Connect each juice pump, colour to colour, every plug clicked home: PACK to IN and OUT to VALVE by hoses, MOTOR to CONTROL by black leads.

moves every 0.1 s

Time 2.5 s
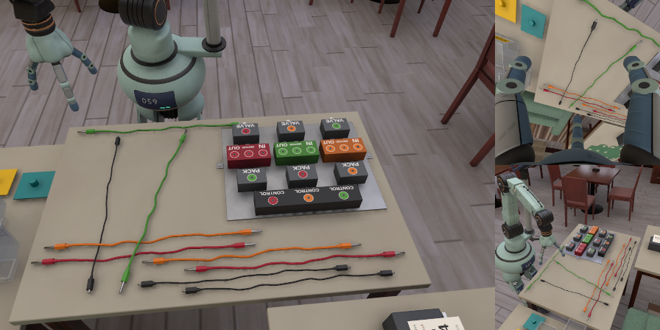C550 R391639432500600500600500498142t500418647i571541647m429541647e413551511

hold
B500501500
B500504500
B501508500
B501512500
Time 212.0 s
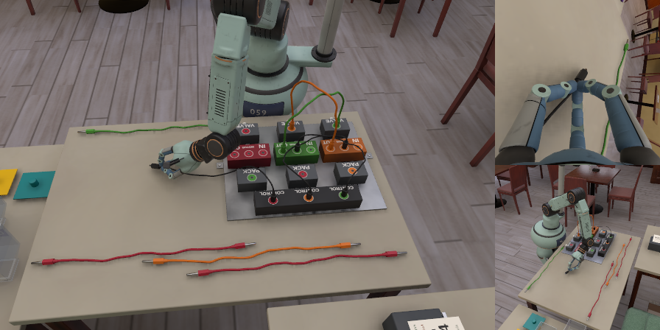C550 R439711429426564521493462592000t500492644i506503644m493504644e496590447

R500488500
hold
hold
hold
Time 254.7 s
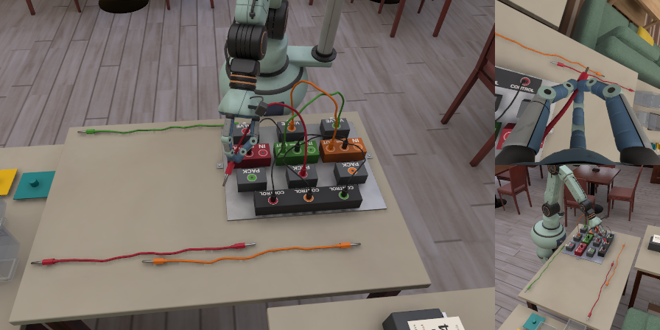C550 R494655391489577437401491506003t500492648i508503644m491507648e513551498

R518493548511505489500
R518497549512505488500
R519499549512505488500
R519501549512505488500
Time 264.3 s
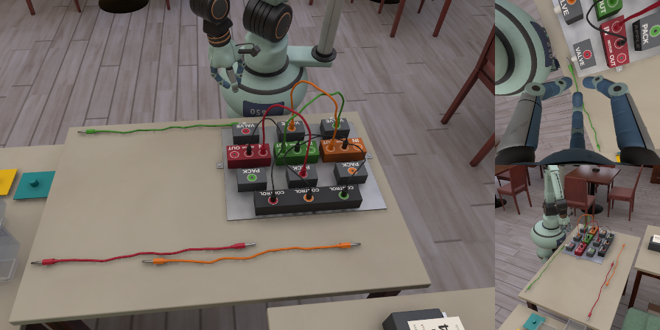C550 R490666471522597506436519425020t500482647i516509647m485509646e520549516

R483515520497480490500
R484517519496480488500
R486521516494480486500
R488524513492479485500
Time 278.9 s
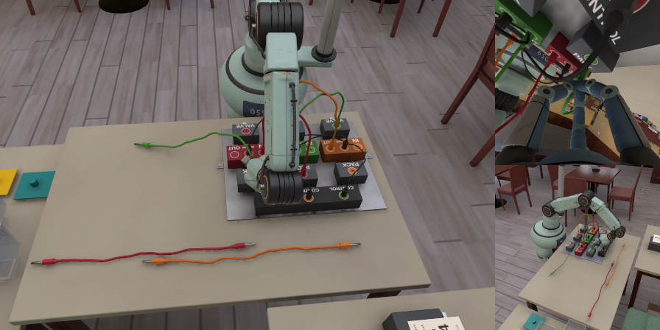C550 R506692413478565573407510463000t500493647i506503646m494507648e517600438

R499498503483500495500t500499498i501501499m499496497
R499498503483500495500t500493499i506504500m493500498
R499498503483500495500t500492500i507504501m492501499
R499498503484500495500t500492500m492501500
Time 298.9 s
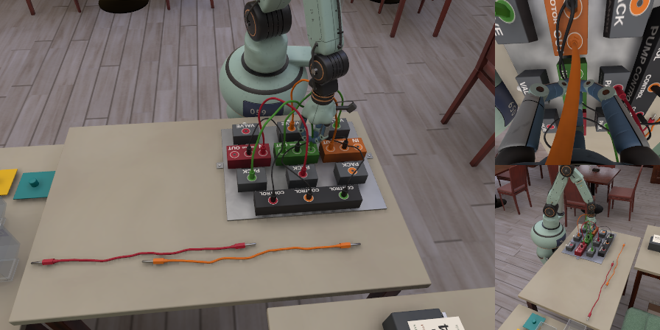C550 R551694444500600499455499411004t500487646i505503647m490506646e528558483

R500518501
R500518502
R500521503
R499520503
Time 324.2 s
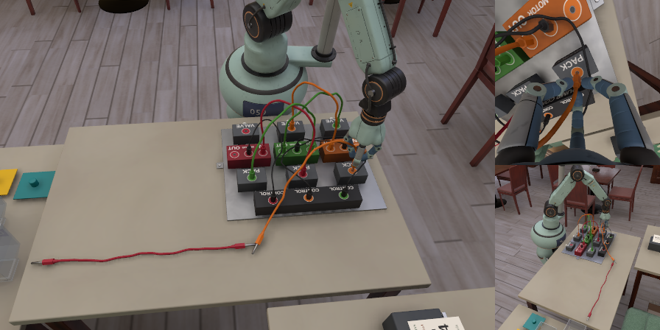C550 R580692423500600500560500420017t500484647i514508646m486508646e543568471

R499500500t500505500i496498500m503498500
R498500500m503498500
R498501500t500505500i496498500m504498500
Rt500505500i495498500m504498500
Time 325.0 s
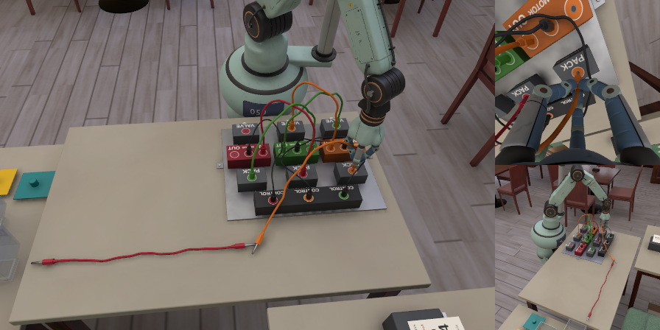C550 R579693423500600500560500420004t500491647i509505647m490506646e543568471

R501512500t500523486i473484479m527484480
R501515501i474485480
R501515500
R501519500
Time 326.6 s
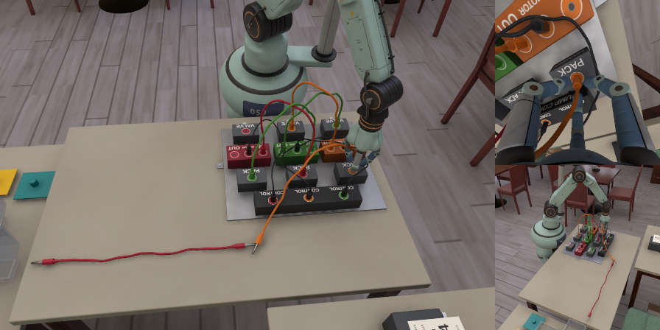C550 R580698423500600500560500420025t500479647i518510647m483510647e544571469

R500499500t500501500m499500500
Ri499499500m501499500
hold
R500500500
R500499500
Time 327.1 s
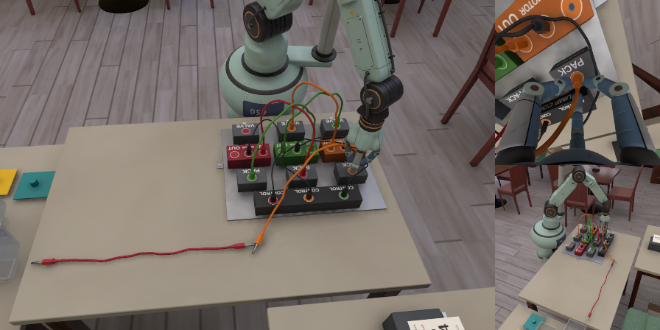C550 R580697423500600500560500420023t500481647i517510647m483510647e544570469

hold
R500499500
R500499500
hold
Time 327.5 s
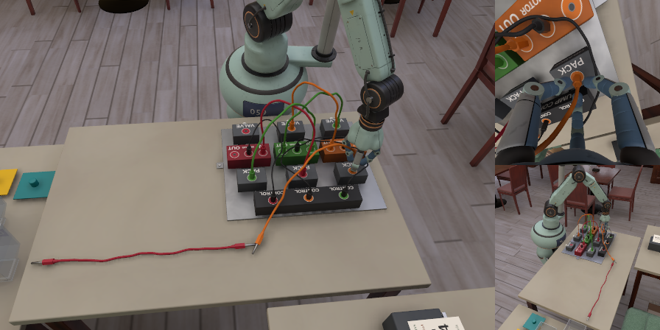C550 R580697423500600500560500420023t500481647i517509646m483510647e544570469

hold
R500499500t500501500i499500500m501499500
R500498500t500505498i494497497m507496497
R500497500t500501500i499500500m501499500
R501496500i500500501
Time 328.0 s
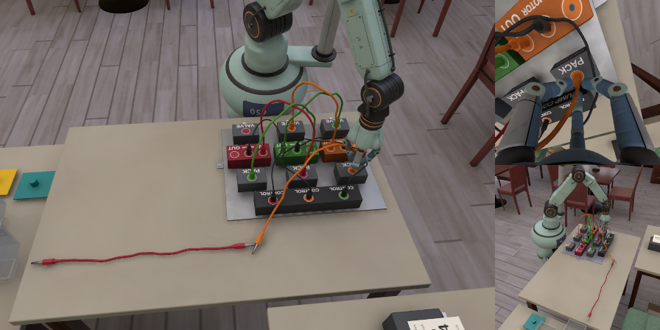C550 R580696423500600500560500420015t500483646i514508645m487507645e544570469

R501491500t500499501
R500485500
R499478500
R500473500500501500500
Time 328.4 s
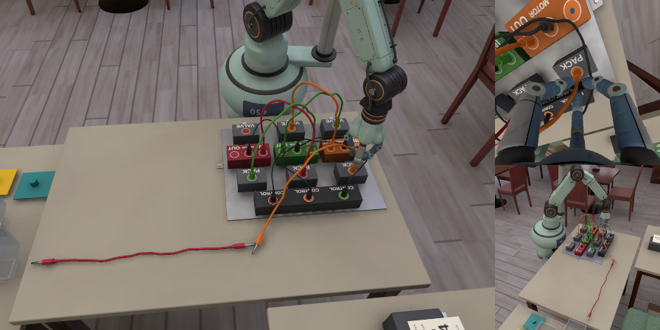C550 R580689423500600500560500420019t500482647i515509647m485508647e542567473

R499465499498505501500
R495458497495510502500
R487457491492516502500
R479460485490520502500
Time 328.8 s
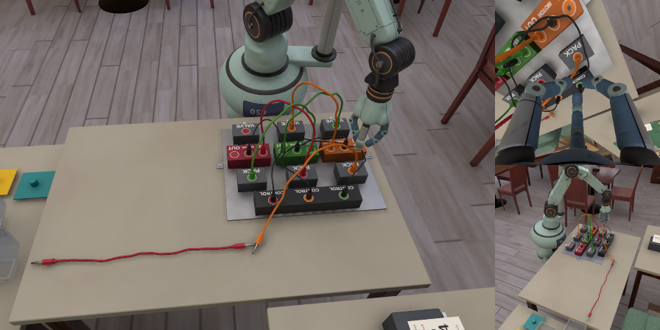C550 R577672421498600493548495412019t500482647i515509647m485508647e536560482

R471467478489521503500
R465475473489522504500
R462485470489522504500
R460492468489523503500
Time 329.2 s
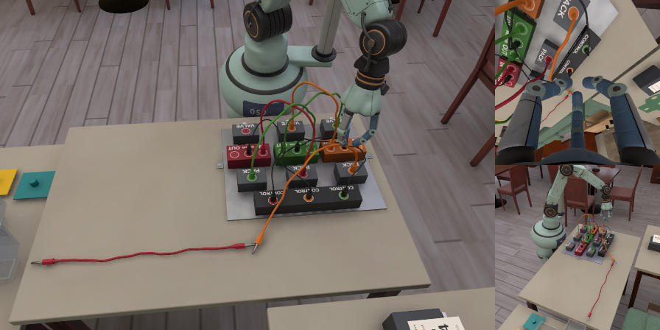C550 R562661410489597479517481403019t500482647i515509647m485508647e530557486

R459501468489522503500
R459508468488522504500
R459513468488522504500
R460515468488522504500
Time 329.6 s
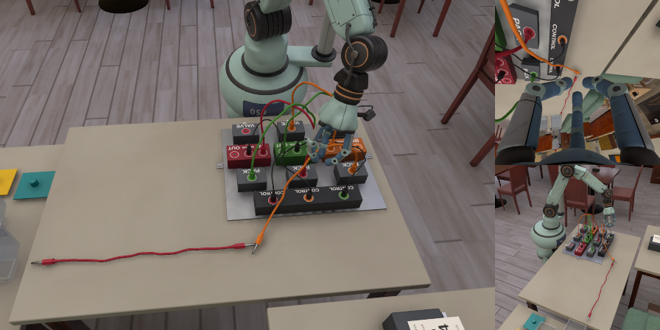C550 R544663395476592469486465408019t500482647i515509647m485508647e528559481

R460515469488522504500
R460517469488523504500
R461522470488522504500
R465528472488522504500
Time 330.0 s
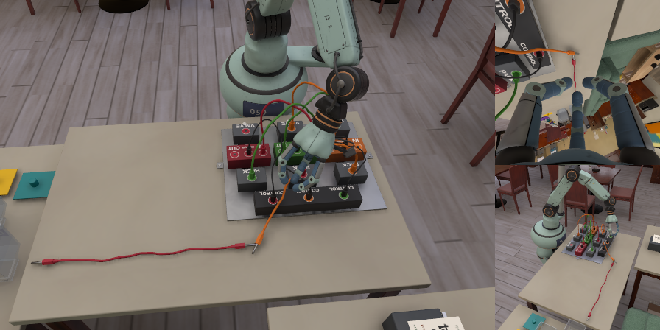C550 R528668383462585465461451422019t500482647i515509647m485508647e529566469

R475538479488522503500
R486547488489521503500
R494551495489521504500
R500551499490520504500
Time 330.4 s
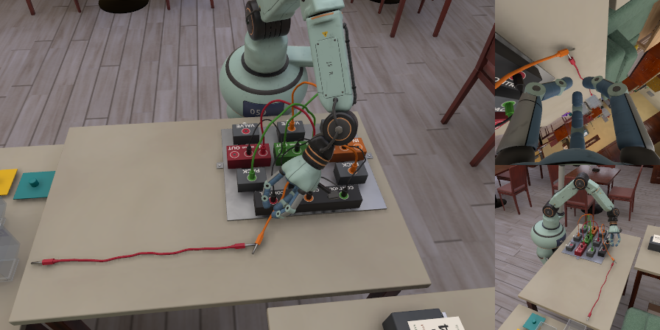C550 R518685375446578467442437448019t500482647i515509647m485508647e533580454

R502545500492515502500
R501536500494510501500
R500525501497505501500
R500517501
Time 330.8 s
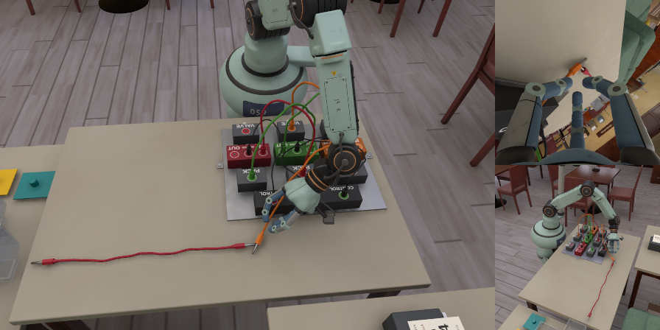C550 R518704375437572471435431468019t500482647i515509647m485508647e538593446

R500509501
hold
hold
hold
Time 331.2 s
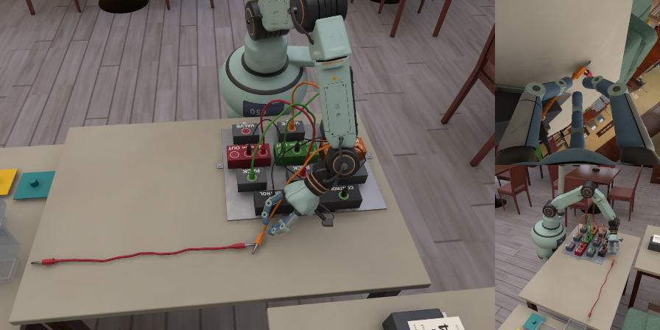C550 R518706375437572471436431468019t500482647i515509647m485508647e538594445

R498506498499497503500
R496513497499495507500
R495514499499495507500
R495510501499497505500
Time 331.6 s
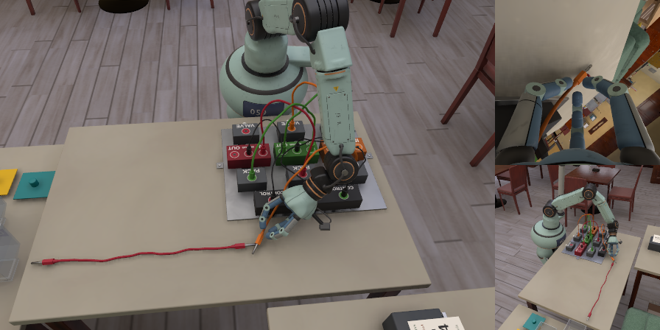C550 R516710374433566466443425465019t500482647i515509647m485508647e539598443

R495507503
R496505503500499501500
hold
R500501501
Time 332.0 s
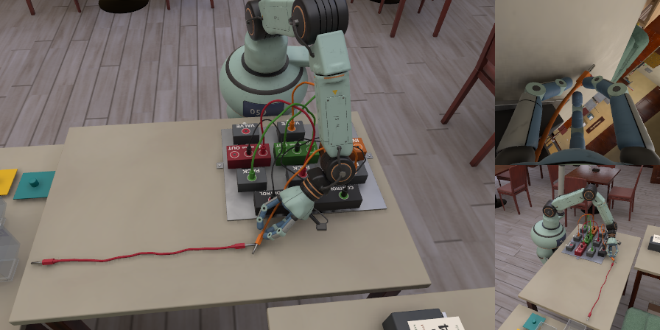C550 R515712375432565465445424465019t500482647i515509647m485508647e539600442

hold
R500500500
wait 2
R501500501
R501500502
R500501502
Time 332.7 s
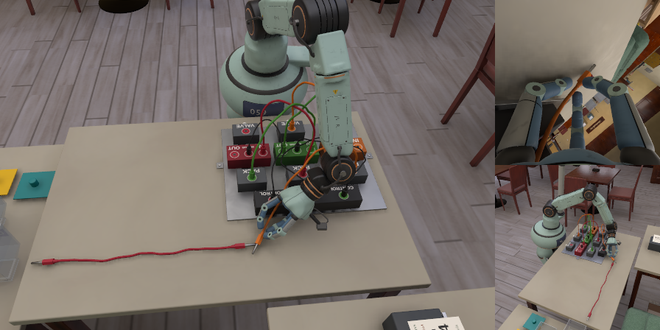C550 R515712376433565465445424465019t500482647i515509647m485508647e540599442

hold
R499501500
hold
hold
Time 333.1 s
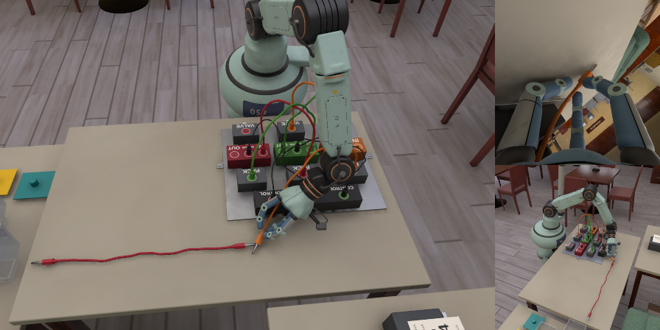C550 R515712376433565465445424465019t500482647i515509647m485508647e540600442

Rt500505500i495497500m505498500
hold
R499501500t500505500i495497500m505497500
R499501501t500505500i495497500m505497500
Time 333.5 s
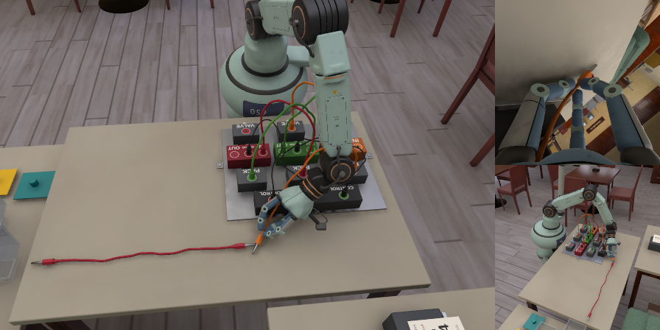C550 R515713376433565465445424465009t500488647i511506647m489506647e539600442

Rt500505500i499499500m505497500
Rt500506500m506497499
Rt500507499m507496499
Rt500508499i500500499m503497498
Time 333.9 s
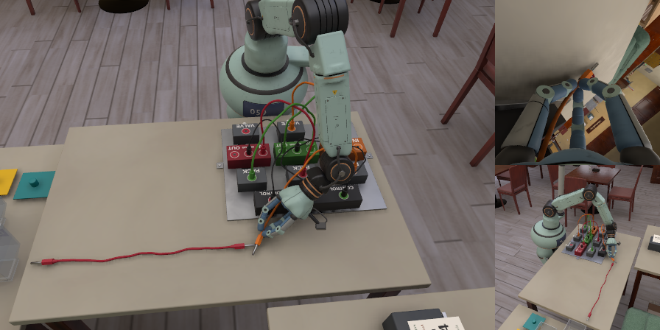C550 R515713376433565465445424465005t500491649i510505647m491507649e539600442

R501498499t500505498i497499499m505496497
R502495498t500511494i489494495m513491492
R503492497t500516490i482490489m521485486
R504490497t500519489i481489487m524483483
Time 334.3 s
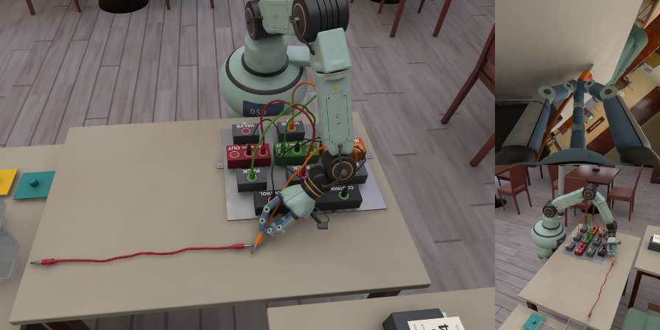C550 R516710375433565465445424465000t500493648i504503645m492507648e540598442

R504487496t500513493i489493493m517487489
R505486496i491494494m516488489
R503490497t500511495i495496497m513490492
Rt500511494
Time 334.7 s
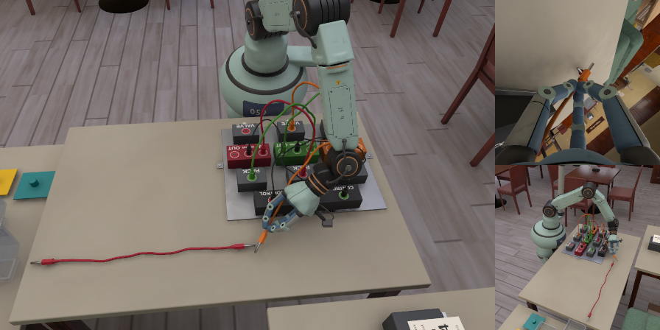C550 R517705374433565465445424465000t500492648i503502644m492507649e540596444

hold
Rm514490492
hold
hold
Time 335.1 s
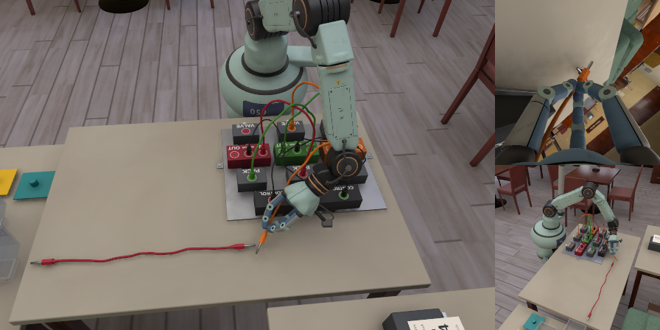C550 R517705374433565465445424465000t500492648i502502644m492506649e540596444

hold
hold
hold
hold
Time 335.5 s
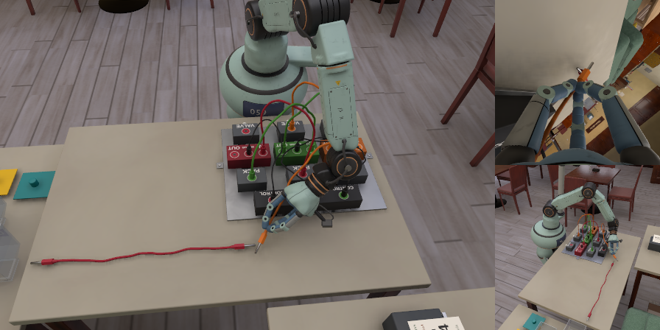C550 R517705374433565465445424465000t500491648i502502644m492506649e540596444

hold
hold
hold
hold
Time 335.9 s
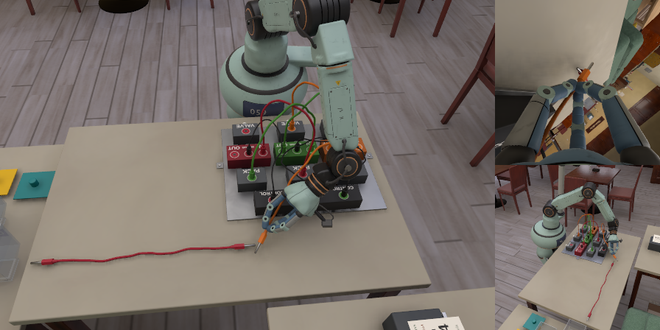C550 R517705374433565465445424465000t500491648i502502644m492506649e540596444

hold
hold
R507483499504496501500
R514465498508492503500
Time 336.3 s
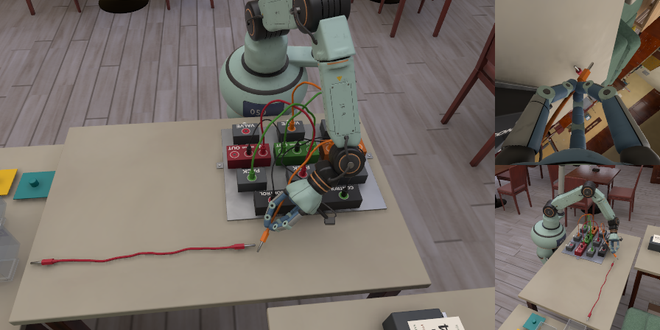C550 R518703374433565465447425462000t500491648i502502644m492506649e540594445

R522457499510490504500
R529458500512488504500
R537463502513487504500t500513493i494497496m515490490
R543471506513487505500t500514493i493495495m517489489
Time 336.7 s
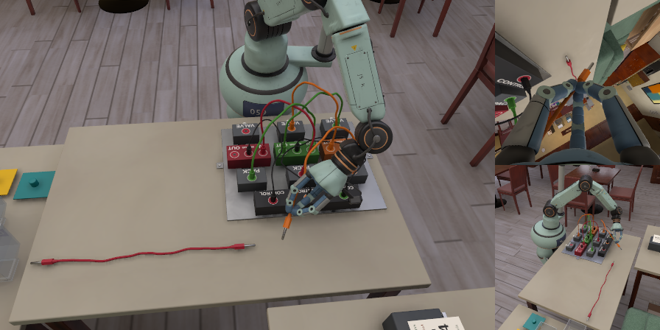C550 R533683374436568465462431438000t500492648i502502644m492506649e543584453

R547477508513487505500t500516491i491494493m519488487
R549480509513487504500t500517490i489493492m521487485
R550482510513487504500t500516491i491494493m519488487
R549483511513487505500t500511494i496497497m513491491
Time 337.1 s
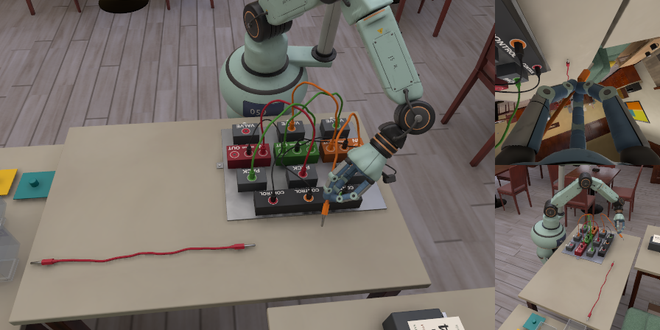C550 R555675379438570465481443420000t500492648i502502644m492506649e550583458

R548486514513487505500
R548489518513487504500m513491492
R547493522513487504500
R546495525513487504500
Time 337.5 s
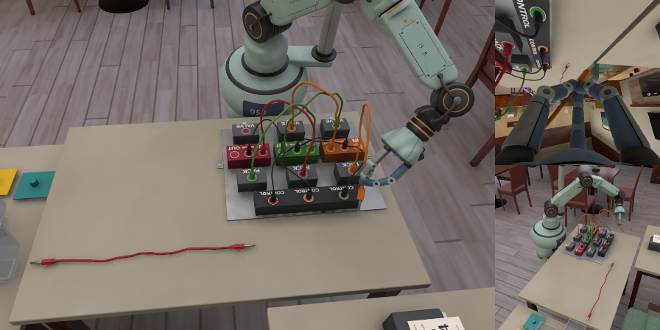C550 R576670388440573467502460408000t500492648i502502644m492506649e559584462

R546497527513487505500
R546497528513487505500
R544497530513488504500
R540498533513488504500
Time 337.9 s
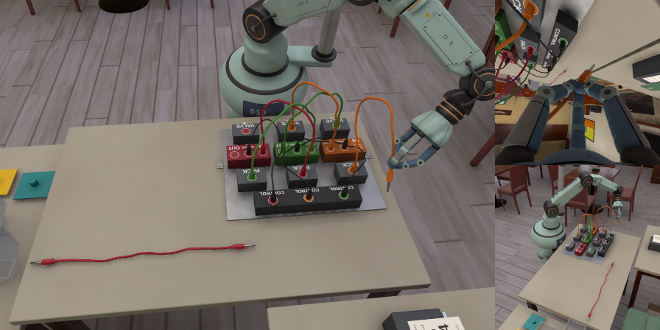C550 R595669401440575470522480405000t500492648i502502644m492506649e569587468

R531500539513487504500
R521502546513487504500
R510502551513487504500t500512494i495496497m514490491
R503503553513487504500
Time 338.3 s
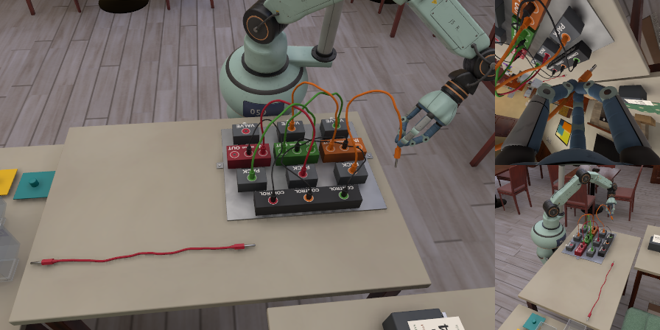C550 R603670422441576472543500409000t500492648i502502644m492506649e573584476

R498505553513487504500t500514493i493495496m516489490
R493507551514488505500t500515492i491494494m518488488
R483512545514488505500t500517491i489493493m520486486
R474517538513488504500t500518490i487491491m522485484
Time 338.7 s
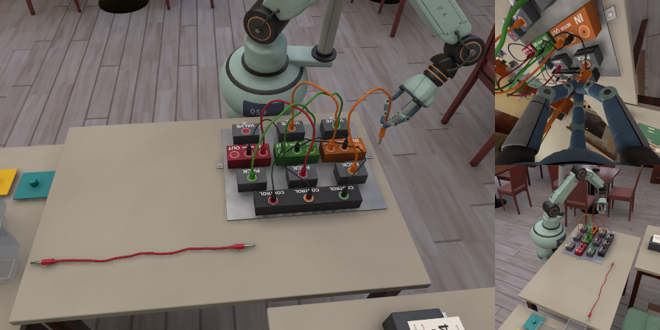C550 R598674443441577475559520422000t500492648i502502644m492506649e571576484

R474521527510491503500t500520488i485490489m524484482
R480523517507495502500
R489520508
R495515502501500500500t500517490i488492491m521486485
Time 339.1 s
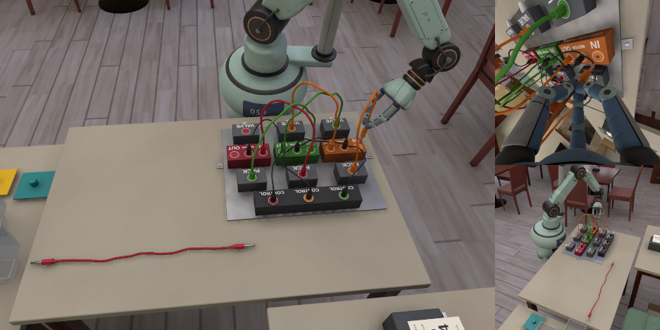C550 R591683449441577477564528428000t500492648i502502644m493506648e569574485

R498508500t500513493i494495496m515489490
R499502500t500511495i496496498m513491492
hold
Rt500511494i496496497
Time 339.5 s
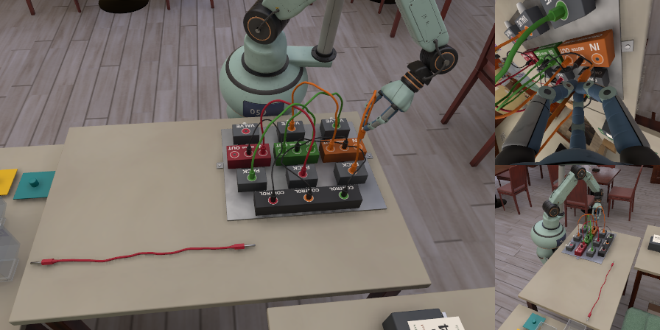C550 R590684449441577478564528428000t500492648i502502644m492506649e570575485

hold
Ri495496497
hold
hold
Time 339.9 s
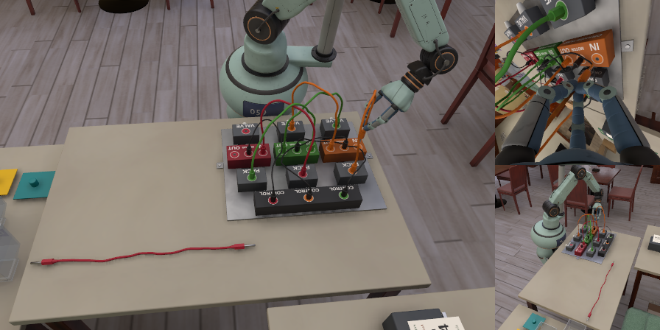C550 R590684449441577478564528428000t500492648i502502644m492506649e570575485

R499504499
R497508497
R498508498
R499505499
